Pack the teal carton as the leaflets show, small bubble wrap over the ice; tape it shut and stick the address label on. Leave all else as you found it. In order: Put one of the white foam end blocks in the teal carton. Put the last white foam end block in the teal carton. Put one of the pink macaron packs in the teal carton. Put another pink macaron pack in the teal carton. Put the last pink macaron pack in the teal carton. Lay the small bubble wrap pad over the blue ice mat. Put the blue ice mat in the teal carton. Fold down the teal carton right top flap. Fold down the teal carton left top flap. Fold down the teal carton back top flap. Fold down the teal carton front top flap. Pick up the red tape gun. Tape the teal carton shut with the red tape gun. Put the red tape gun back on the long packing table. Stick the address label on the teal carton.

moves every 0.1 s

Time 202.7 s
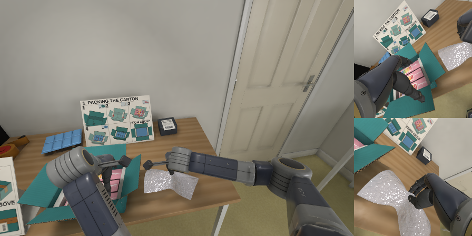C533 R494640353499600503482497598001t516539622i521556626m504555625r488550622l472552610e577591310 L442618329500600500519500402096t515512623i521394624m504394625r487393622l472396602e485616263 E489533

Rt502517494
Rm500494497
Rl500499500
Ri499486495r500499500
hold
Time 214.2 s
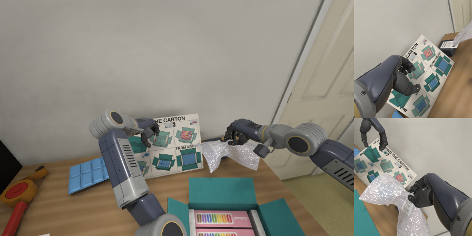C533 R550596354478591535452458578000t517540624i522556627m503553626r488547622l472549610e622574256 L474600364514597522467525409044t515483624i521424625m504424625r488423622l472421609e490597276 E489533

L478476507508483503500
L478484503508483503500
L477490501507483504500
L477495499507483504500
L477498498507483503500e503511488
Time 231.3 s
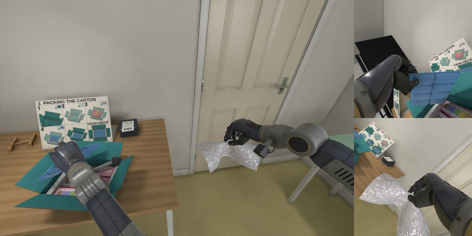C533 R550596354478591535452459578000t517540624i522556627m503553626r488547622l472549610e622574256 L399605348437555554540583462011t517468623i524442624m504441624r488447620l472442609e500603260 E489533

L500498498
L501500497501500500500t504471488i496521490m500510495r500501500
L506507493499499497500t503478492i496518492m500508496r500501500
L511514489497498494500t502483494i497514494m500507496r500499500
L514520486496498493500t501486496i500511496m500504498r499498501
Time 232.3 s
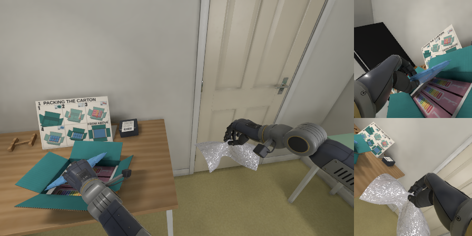C533 R550596354478591535452459578000t517540624i522556627m503553626r488547622l472549610e622574256 L409624340445570545554571455014t517471625i520443624m505443623r487445621l472442609e508592255 E489533

L503518495497500496500t501500500i500498500m500500499r500499500l500498500
L501516496497500497500
L499513497498500497500
L498512497498500497500t500504499i500494500m500495500r500494500l500494500
L498512497498500497500t499503499i500492501m500492502r500488500l500489500
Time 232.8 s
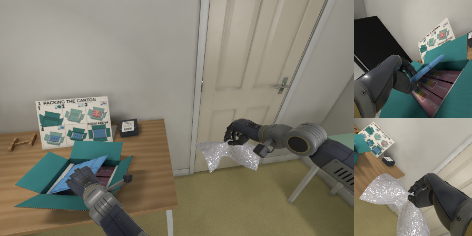C533 R550596354478591536452458578000t517540624i522556627m503553626r488547622l472549610e622574256 L410632338450575542558566452022t517476624i520437624m505440622r487441621l472437610e508593255 E489533

L499511498498500497500t498501499i500491501m500492502r500490500l500492500
L500508499498500497500t498498500i500496501m499494503r500493500l501495500
L501505500497500497500t498497500r500497500
L501504500497500497500t498496500
L500504500497500497500t498501500i501495500m500494500r500494500l500494500
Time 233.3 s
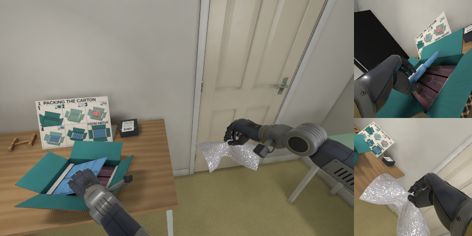C533 R550596354478591535452458578000t517540624i522556627m503553626r488547622l472549610e622574256 L411636338453580539561561449030t515477624i520431625m504432625r487432621l473430610e508591257 E489533

L500504501497500496500t499502500
L500504501498500496500
L501504501498500497500i500499500
L501504500497500497500t500502499i500497500m500497500r500496500l500497500
L501504500497500496500t500502499m500497500
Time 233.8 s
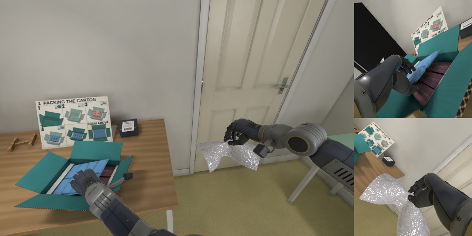C533 R550596354478591535452458578000t517540624i522556627m503553626r488547622l472549610e622574256 L412639339459585534565553446043t514483624i521425625m504425625r487424621l473422610e507588261 E489533

L501504501497500496500
L501504501498500497500
L501504500498500497500t501500500i500499500m500499500l500499500
L501504500497500496500m500499500
L501504500497500496500
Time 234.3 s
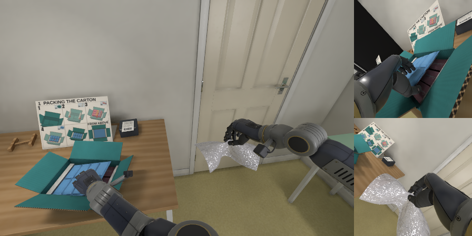C533 R550596354478591536452458578000t517540624i522556627m503553626r488547622l472549610e622574256 L414642340465589529568546443048t515486624i521423625m504423625r487423621l472421610e506583265 E489533

L501503499497500497500t500497500
L502502499498500497500
L502502499498500496500
L501503500497500496500t500496500
L501502500497500497500
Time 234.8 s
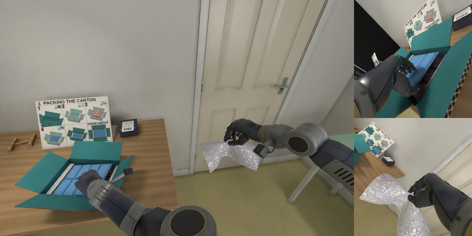C533 R550596354478591536452458578000t517540624i522556627m503553626r488547622l472549610e622574256 L415644340470592525571540442048t516486624i521423625m504423625r487423621l472421610e505577269 E489533

L502501500497500497500t499495500
L501501499498500497500
L501501499498500497500
L501501499497500496500t499499500
L501500499497500496500t500502500
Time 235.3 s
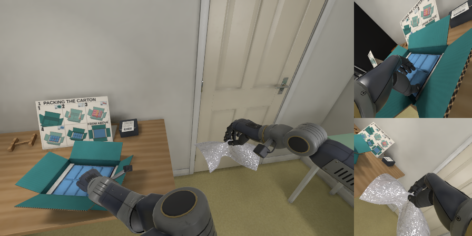C533 R550596354478591536452458578000t517540624i522556627m503553626r488547622l472549610e622574256 L416645340475595521573532440043t515481624i521423625m504423625r487423621l472421610e503570273 E489533

L501500499497500497500
L501500499498500497500
hold
hold
hold
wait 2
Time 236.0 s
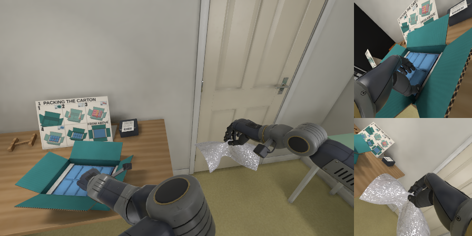C533 R550596354478591535452458578000t517540624i522556627m503553626r488547622l472549610e622574256 L417645340479596518574528439045t515483624i521423625m504423625r487423621l472421610e501565276 E489533

L498501498
hold
hold
hold
Le499500501
Le503506497
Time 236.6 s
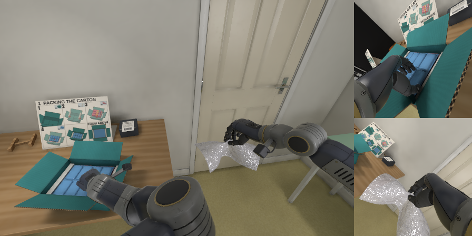C533 R550596354478591535452458578000t517540624i522556627m503553626r488547622l472549610e622574256 L417645340479596518574528439045t515483624i521423625m504423625r487423621l472421610e501566275 E489533

Le504516494
Le506520491
Le506524489
Le505530487
L499499499e503534485
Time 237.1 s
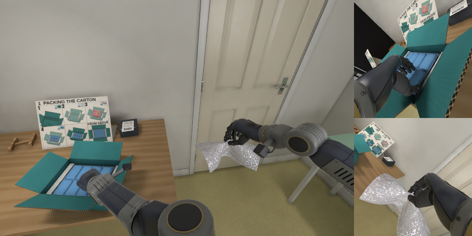C533 R550596354478591535452458578000t517540624i522556627m503553626r488547622l472549610e622574256 L417645340479596518574528439045t515483624i521423625m504423625r487423621l472421610e504578270 E489533

L499494499e501530486
L499484498501500501500e502515490
L497473498e504500495
L496465499501500502500e504488500
L493458499e503479505
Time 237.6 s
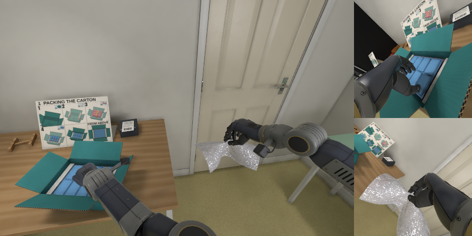C533 R550596354478591535452458578000t517540624i522556627m503553626r488547622l472549610e622574256 L416635340477595519574530439045t515483624i521423625m504423625r487423621l472421610e506584265 E489533

L489452498500501500500e499474511
L485458495496503497500e493472518
L486475490491506493500
L487490486489509490500
L490497486490511490500
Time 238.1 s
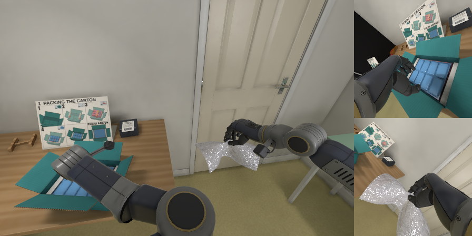C533 R550596354478591536452458578000t517540624i522556627m503553626r488547622l472549610e622574256 L411618337484598512571519432045t515483624i521423625m504423625r487423621l472421610e501569275 E489533

L492497486492513490500
L494496487495515490500
L495493488498516491500e475480520
L495491490500517492500e476480518
L495489491503517494500e474481516
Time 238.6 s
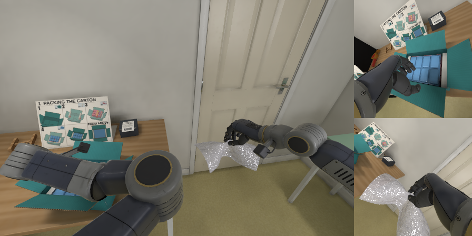C533 R550596354478591536452458578000t517540624i522556627m503553626r488547622l472549610e622574256 L408616331503600503552501415045t515483624i521423625m504423625r487423621l472421610e489559286 E489533

L495487491506517496500
L496485492508517497500
L496485493509516499500
L495484493510515501500
L495484494511515502500
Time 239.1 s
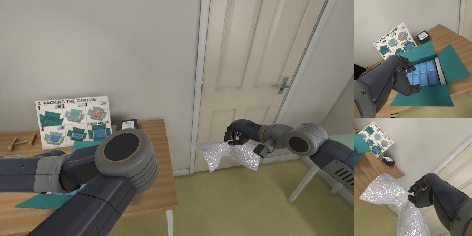C533 R550596354478591536452458578000t517540624i522556627m503553626r488547622l472549610e622574256 L406607327510598515520513403045t515483624i521423625m504423625r487423621l472421610e478552292 E489533

L495484494512514503500e479490507
L495483493512513504500e479487505
L495483493512512505500e480486504
L496484493512511506500e482489503
L497486494511510505500
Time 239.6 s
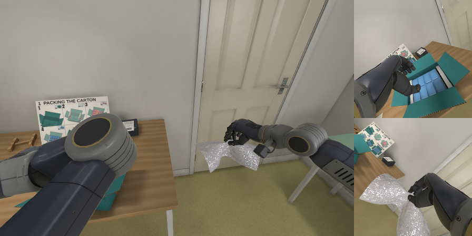C533 R550596354478591536452458578000t517540624i522556627m503553626r488547622l472549610e622574256 L404598325508594535495535406045t515483624i521423625m504423625r487423621l472421610e467546295 E489533

L497490495508507504500
L497494497505504503500
L498497498502502501500
hold
hold
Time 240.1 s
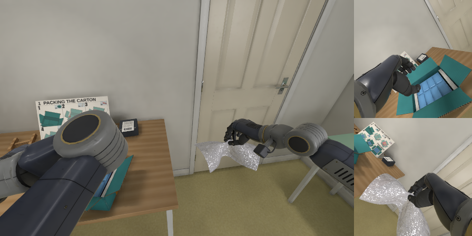C533 R550596354478591535452459578000t517540624i522556627m503553626r488547622l472549610e622574256 L403595324506591542486542410045t515483624i521423625m504423625r487423621l472421610e463545296 E489533

hold
hold
L500500499
hold
L500500499
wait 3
B499503498
B498510493
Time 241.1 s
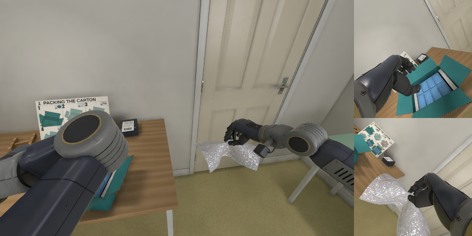C534 R550596354478591535453459578000t517540624i522556627m503553626r488547622l472549610e622574256 L403595324506591542486542410045t515483624i521423625m504423625r487423621l472421610e463545295 E489533

B496518488
B495525483
B493532479
B492539474
B491545469
